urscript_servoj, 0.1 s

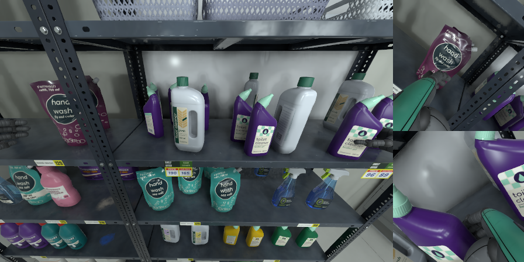R joints 21 53 31 69 103 -79 20, 484 -526 75, 34 91 -25, 94 -35 1, 42, tips 15 17 124, 20 73 125, 3 74 125, -13 74 121, -28 73 109. L joints -2 31 65 134 86 -86 63, 330 390 155, 55 -79 -26, -82 -57 -1, 96, tips 15 36 106, 21 -130 107, 4 -131 108, -13 -131 105, -30 -123 86. Torso joints 430. Base. Camera 93 1 298, 89 1 -46, 1 -100 0
servoj([0.3616, 0.9226, 0.5345, 1.2000, 1.7895, -1.3715, 0.3500]) # right
rq_move(145) # right
set_thumb([0.015, 0.017, 0.124]) # right
set_index([0.020, 0.073, 0.125]) # right
set_middle([0.003, 0.074, 0.125]) # right
set_ring([-0.013, 0.074, 0.121]) # right
set_little([-0.028, 0.073, 0.109]) # right
servoj([-0.0342, 0.5404, 1.1333, 2.3373, 1.5055, -1.4972, 1.1079]) # left
rq_move(0) # left
set_thumb([0.015, 0.036, 0.106]) # left
set_index([0.021, -0.130, 0.107]) # left
set_middle([0.004, -0.131, 0.108]) # left
set_ring([-0.013, -0.131, 0.105]) # left
set_little([-0.030, -0.123, 0.086]) # left
set_torso([0.430])
set_base([0.000, 0.000, 0.0000])

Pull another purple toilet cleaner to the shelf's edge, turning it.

servoj([0.3620, 0.9232, 0.5342, 1.1953, 1.7897, -1.3731, 0.3471]) # right
rq_move(177) # right
set_thumb([0.014, 0.017, 0.124]) # right
set_little([-0.029, 0.074, 0.109]) # right
set_thumb([0.014, 0.036, 0.106]) # left
set_index([0.021, -0.130, 0.108]) # left
set_little([-0.031, -0.124, 0.084]) # left
set_base([0.000, 0.000, 0.0001])
